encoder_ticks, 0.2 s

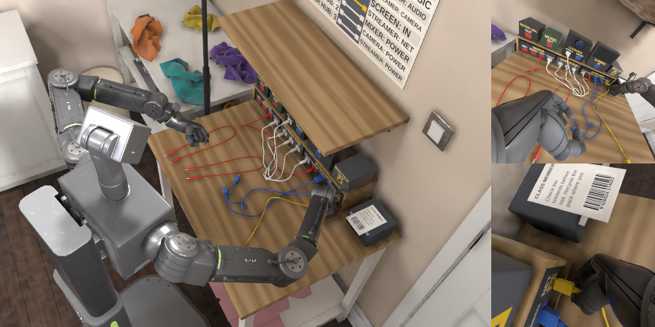R joints 59 37 -64 66 57 -62 152, 687 -258 21, 65 52 -55, -15 -62 -77, 0, tips 9 44 87, 17 38 90, 6 38 53, -9 36 47, -18 35 43. L joints 94 74 -103 129 96 -31 79, 430 122 193, -22 -86 -47, -91 1 41, 10, tips 15 -23 91, 15 -55 91, 6 -37 63, -8 -34 55, -18 -33 50. Torso joints 668. Base. Camera -209 -679 1395, 45 42 -78, 72 -69 4
2721,2473,1321,2800,2693,1347,3773,0,9,44,87,17,38,90,6,38,53,-9,36,47,-18,35,43,3119,2893,874,3510,3140,1697,2951,10,15,-23,91,15,-55,91,6,-37,63,-8,-34,55,-18,-33,50,668,0,0,2048

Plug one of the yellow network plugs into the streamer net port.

2722,2472,1321,2799,2692,1347,3773,0,18,54,79,21,24,78,5,38,53,-9,36,47,-18,34,43,3118,2894,874,3510,3141,1698,2950,10,15,-22,91,14,-56,91,6,-37,62,-8,-34,55,-18,-33,49,668,0,0,2048
